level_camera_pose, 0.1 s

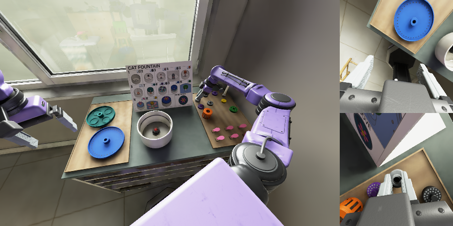R 209 556 619, -35 93 7, 19 0 98, 22. L -358 310 173, 0 100 0, 84 0 54, 94. Base. Head -32 50. Camera 607, 0 77 64, 100 0 0
R552639405465593507519500598022 L411577293500600500584500554094 B500500500 E500500

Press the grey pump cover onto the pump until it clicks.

R552627405465593507519500598000
